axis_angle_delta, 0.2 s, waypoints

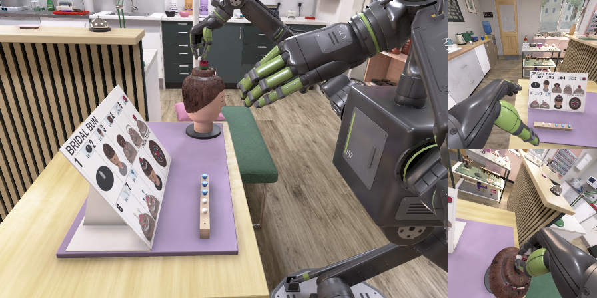R 492 -481 1059, 5 12 -99, 89 -45 -1, 1, tips 15 35 124, 16 58 125, 6 45 63, -10 43 56, -22 42 51. L 357 147 1140, 30 -52 -80, -92 -37 -10, 96, tips 15 12 123, 21 -106 124, 4 -106 125, -13 -107 122, -28 -104 102. Base. Camera 471 631 1285, -6 -88 -47, -100 5 3

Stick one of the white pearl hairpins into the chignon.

right position: 0.0 0.2 0.0; gripper: 0.0; thumb: 0.1 1.1 -0.3; index: 0.2 -1.1 -0.4; middle: 0.0 -0.1 0.0; ring: 0.0 -0.1 0.0; little: 0.1 -0.1 0.0
left position: 0.0 0.0 0.0; rotation: -0.95 -0.28 -0.11 0.1
